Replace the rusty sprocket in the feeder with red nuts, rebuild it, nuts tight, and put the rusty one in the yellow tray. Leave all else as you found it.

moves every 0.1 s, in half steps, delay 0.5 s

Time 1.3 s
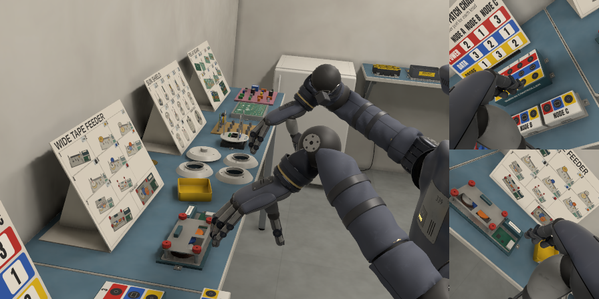C520 R540614568500600500400500502096t515488623i521606624m504606625r487607622l472604602e590593640 L520621466500600500600500498096t515512623i521394624m504394625r487393622l472396602e586614411

hold
R500498500 L500498500
R500492500e500492500 L500492500e500492500
R500482500e500482500 L500482500e500482500
R502474500e500474500 L502474500e500474500
R502468500e500468500 L502468500e500468500
R500460500e500462500 L500462500e500462500
R500454500e500458498 L500454500e498458502
R500454500e500458498 L500452500e498458502
R500456500e500460498 L500454500e498458502
R500462500e500464500 L500462500e500462500
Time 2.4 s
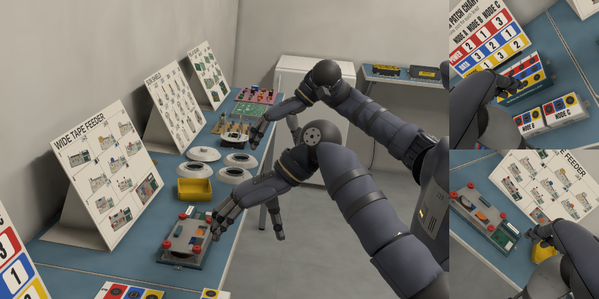C520 R540609568500600500400500502096t515488623i521606624m504606625r487607622l472604602e590588640 L520615466500600500600500498096t515512623i521394624m504394625r487393622l472396602e586609411

R500466500e500466500 L500468500e500466500
R500468500e500466500 L500468500e500468500
R500466500e500466500 L502466500e500466500
R502466500e500466500 L502464500e500466500
R502464500e500464500 L500464500e500464500
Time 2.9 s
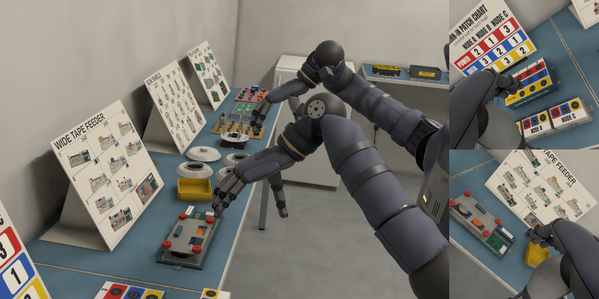C520 R540597568500600500400500502096t515488623i521606624m504606625r487607622l472604602e589577640 L520604466500600500600500498096t515512623i521394624m504394625r487393622l472396602e586597411

R500464500e500464500 L500464500e500464500
R500464500e500464500 L500464500e500464500
R500464500e500464500 L500462500e500464500
R500466500e500464500 L500466500e500464500
R500464500e500464500 L500466502e500464500
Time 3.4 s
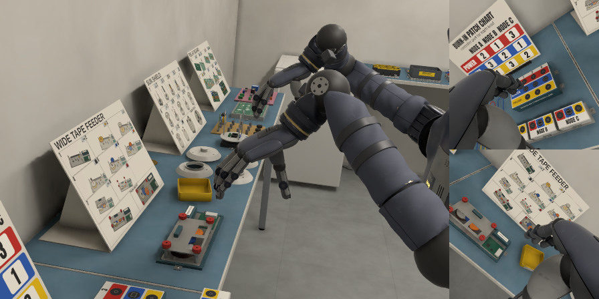C520 R540588568500600500400500502096t515488623i521606624m504606625r487607622l472604602e590567640 L520595466500600500600500498096t515512623i521394624m504394625r487393622l472396602e586588411

R500464500e500464500 L500464500e500464500
R500462500e500464500 L500462500e500464500
R502466500e500466500 L502466500e500466500
R502466500e500466500 L502466500e500466500
R500464500e500464500 L500464500e500464500
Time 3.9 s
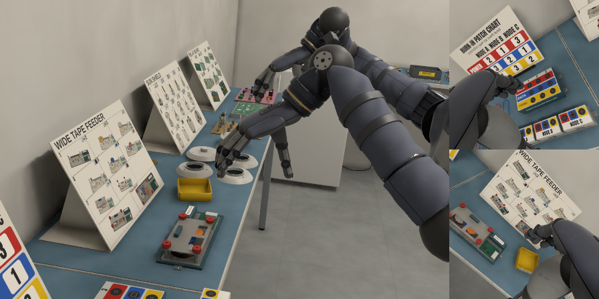C520 R540578568500600500400500502096t515488623i521606624m504606625r487607622l472604602e590557640 L520585466500600500600500498096t515512623i521394624m504394625r487393622l472396602e586578411

R500464500e500464500 L500464500e500464500
R500464500e500464500 L500464500e500464500
R500466500e500464500 L500466500e500464500
R500464500e500464500 L500464500e500464500
R500464500e500466500 L500464500e500466500
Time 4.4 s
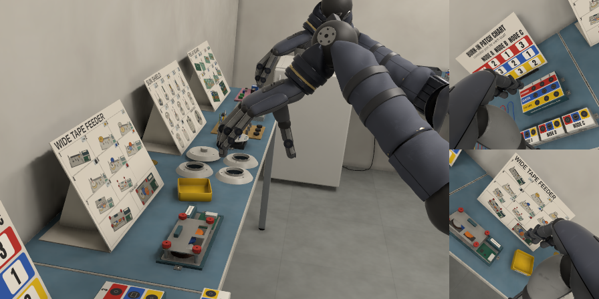C520 R540568568500600500400500502096t515488623i521606624m504606625r487607622l472604602e590547640 L520575466500600500600500498096t515512623i521394624m504394625r487393622l472396602e586568411

R500464500e500466500 L500464500e500466500
R502464500e500466500 L502464500e500466500
R502466500e500466500 L502466500e500466500
R500468500e500466502 L500468500e500466500
R500464500e500464502 L500464500e500462500
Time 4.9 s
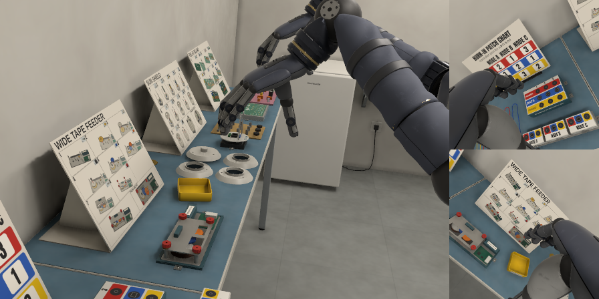C520 R540558568500600500400500502096t515488623i521606624m504606625r487607622l472604602e590537640 L520565466500600500600500498096t515512623i521394624m504394625r487393622l472396602e586558411

R500462500e500462500 L500462500e500460500
R500464500e500464500 L500464500e500464500
R500470500e500466502 L500470500e502468498
R500480500e500472504 L500480500e502472496
R500490500 L500488500
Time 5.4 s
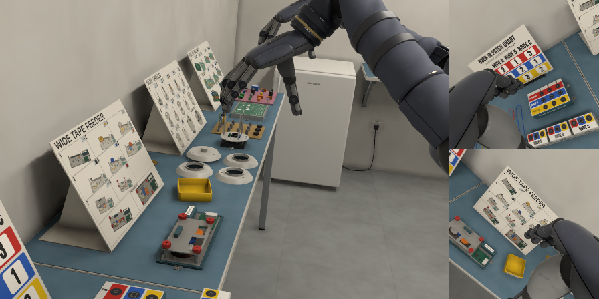C520 R540549568500600500400500502096t515488623i521606624m504606625r487607622l472604602e589528640 L520555466500600500600500498096t515512623i521394624m504394625r487393622l472396602e586548411

hold
hold
R500496500
hold
hold
